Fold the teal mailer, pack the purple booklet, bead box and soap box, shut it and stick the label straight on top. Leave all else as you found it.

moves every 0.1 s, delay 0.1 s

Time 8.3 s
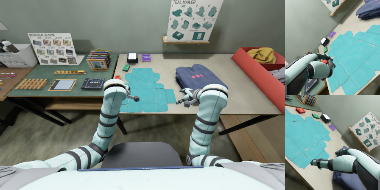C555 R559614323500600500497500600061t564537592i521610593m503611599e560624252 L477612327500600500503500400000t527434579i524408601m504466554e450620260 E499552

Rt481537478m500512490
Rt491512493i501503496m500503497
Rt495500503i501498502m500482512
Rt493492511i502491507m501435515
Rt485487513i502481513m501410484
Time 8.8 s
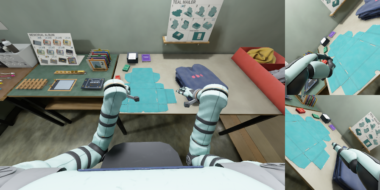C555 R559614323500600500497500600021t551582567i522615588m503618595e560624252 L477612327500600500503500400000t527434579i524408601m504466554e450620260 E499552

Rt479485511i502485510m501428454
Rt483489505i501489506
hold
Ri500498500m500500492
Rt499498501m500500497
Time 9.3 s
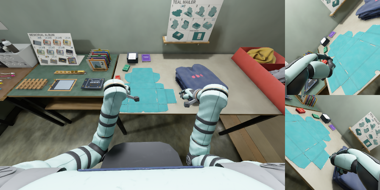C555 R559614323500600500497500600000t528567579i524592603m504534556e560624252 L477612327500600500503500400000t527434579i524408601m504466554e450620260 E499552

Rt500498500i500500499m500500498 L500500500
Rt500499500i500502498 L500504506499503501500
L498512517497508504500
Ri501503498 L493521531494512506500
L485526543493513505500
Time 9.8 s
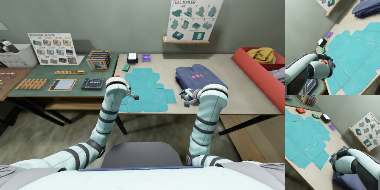C555 R559614323500600500497500600000t528566579i523589604m504534554e560624253 L477617333495600496495496400000t527434579i524408601m504466554e447620264 E499552

L473526552493513503500
L460519558494511501500
L449508559497507498500
L445497556500503495500e464468530
L447489548503500494500e468468525
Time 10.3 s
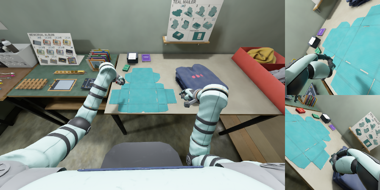C555 R559614322500600500497500600000t528566579i524589604m504534554e560624252 L460627359490598486477484404000t527435579i524408601m504466554e429607282 E499552

L456485535504499495500e476475516
L472487521504499496500e486484509
L487493508
L497497501
hold
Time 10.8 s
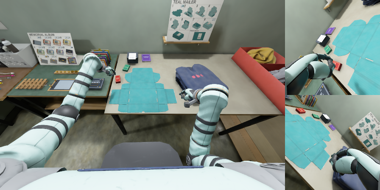C555 R559613322500600500497500600000t528566579i524589604m504534554e561624252 L441623376498599489477489403000t527435579i524408601m504466554e418596290 E499552

hold
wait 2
L500498498
L501497498
hold
hold
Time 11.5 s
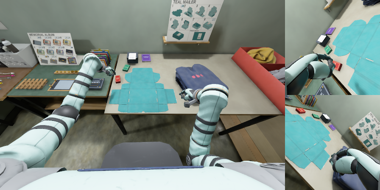C555 R559613322500600500497500600000t528566579i524589604m504534554e560624252 L441622376498599490477489403000t527435579i524408601m504466554e418596290 E499552

L500498499
hold
R500499500
R496500506500498500500
R489502517500493501500
R482504529499489501500e515494522
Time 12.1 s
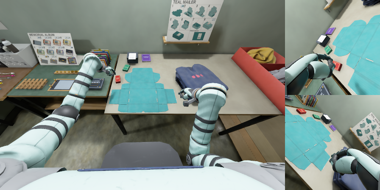C555 R557614325500600500494500600000t528566579i524589604m504534554e561624253 L441622376498599490477489403000t527435579i524408601m504466554e418596290 E499552

R477507539498487501500e522489531
R476510547497485501500e525484537
R479512551497486500500e528478542
R487512553497489500500e529473543
R498510553497493500500e528468542
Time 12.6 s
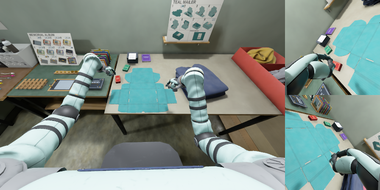C555 R546619346500600493472506596000t528566579i524589604m504534554e572617271 L441622376498599490477489403000t527435579i524408601m504466554e418596290 E499552

R511507550498497499500e526465538
R521503546500501499500e523465532
R527498540501503500500e519468526
R527495531502504500500e514473519
R522495521502504499500e510481512
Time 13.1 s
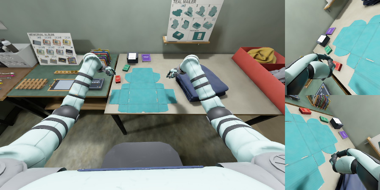C555 R554623374503599488468512594000t528566579i524589604m504534554e584598291 L441622376498599490477489403000t527435579i524408601m504466554e418596290 E499552

R513496510502503499500e505489506
R504497502
hold
hold
hold
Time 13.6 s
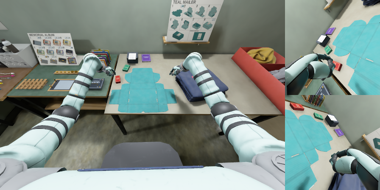C555 R558623379503599490472511595000t528566579i524589604m504534554e587593294 L441622376498599490477489403000t527435579i524408601m504466554e418596290 E499552

hold
hold
R500497498
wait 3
R500500499 L500500499
R500505499e502505502 L500506499e499506502
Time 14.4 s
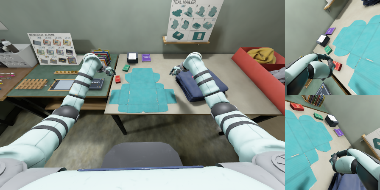C555 R558622379503599490472511595000t528566579i524589604m504534554e587593294 L441622376498599490477489403000t527435579i524408601m504466554e418596290 E499552

R500514499e504514503 L500514498e497515502
R500521499e504521503 L500521499e496522503
R500524500e504522503 L500524500e496523502
R500523499e504521503 L499523499e496522502
R500518498e504520503 L499519498e497521503
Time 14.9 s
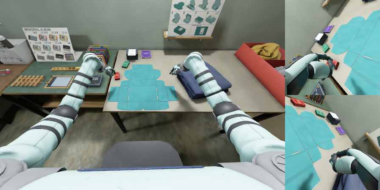C556 R558624377503599490472511595000t528566579i524589604m504534554e589594292 L441624374498599489477489403000t527435579i524408601m504466554e416598288 E499552

R500515498e504518504 L500515498500500500500e497520504
R500515499e505518505 L500515499e496520505
R500517499e505519505 L500517499e495521505
R500516499e507518505 L500515499e494520505
R500508499e508514506 L500508499e493517506
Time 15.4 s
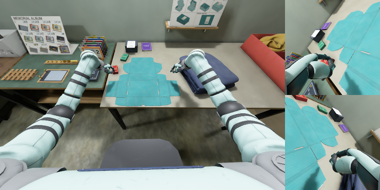C558 R559623371503599490472511595000t528566579i524589604m504534554e593592288 L441623368497599489477489403000t527435579i524408601m504466554e414597284 E499552

R500500499e506504505 L500500499e494507504
Le497499502
hold
hold
hold
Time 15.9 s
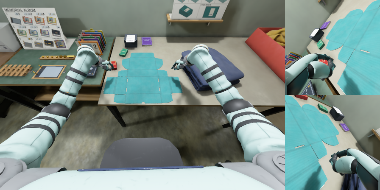C559 R559619368503599490472511595000t528566579i524589604m504534554e596590286 L442619365497599490477489403000t527435579i524408601m504466554e411595282 E499552

R500514500 L500515500
R500529500 L500530500501500500500
R500532499 L500532500
R499527498 L500528499
R499521497 L501521498
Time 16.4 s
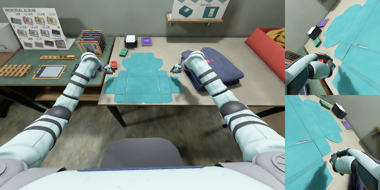C559 R559629369503599490472511595000t528566579i524589604m504534554e594593285 L442629366498599490477490403000t527435579i524408601m504466554e412598280 E499552

R499515497 L501515497
R499507498 L501508498
R500502499500500501500
R500500499i500503498 Li500501501
Ri500504497
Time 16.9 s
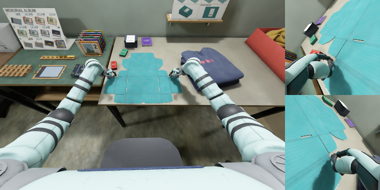C559 R558637368503599490472510595000t528566579i524589604m504534554e593596283 L442637365497599490477490403000t527435579i524408601m504466554e413600278 E499552

Ri500504497 L500499499
Ri501504497 L500500499i501500500
Ri501504496 L500501499
L500501499
Ri501504495 L500501499
Ri500503497
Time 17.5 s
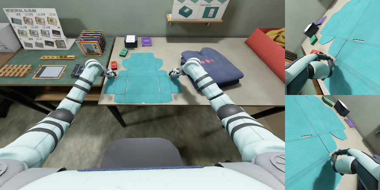C559 R558637369502599490472510595000t528566579i524592601m504534554e593596283 L442637366498600491477491403000t527435579i524408602m504466554e413600279 E499552

Ri500500501 L500501499
Ri500500502
R500500499i500499502
R500501499i500498501
hold
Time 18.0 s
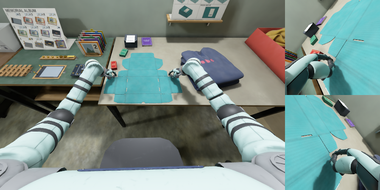C559 R558637369502599490472510595000t528566579i524594601m504534554e593596284 L442637366498600491477491403000t527435579i524408602m504466554e413600278 E499552

hold
R497501496i500497501 L503502495
R494502491 L505502491
R493502488 L503502488
R492501487 L499502485
R489501484499499499500 L494501483i501505502
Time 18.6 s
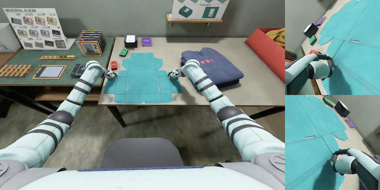C559 R556638366502600491472509596000t528566579i524595600m504534554e593597281 L443638363498600491477491403000t527435579i524404601m504466554e412602276 E499552

R488501483 L490501483
R491501489i502495502 L492501489498500500500i501506502
Li500506502
Ri503494503 Li500507502
R499501498i503494503
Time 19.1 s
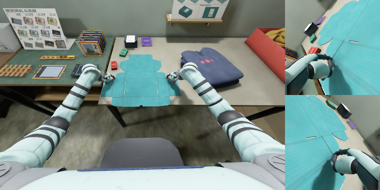C559 R553637361503600491472509596000t528566579i522595601m504534554e594600279 L440638357498600491477491403000t527435579i525405601m504466554e409604271 E499552

Ri503493503
Ri504493502
Li500506503 B497500500
Li500507503 B486501498
L499502496499500501500 B471503495
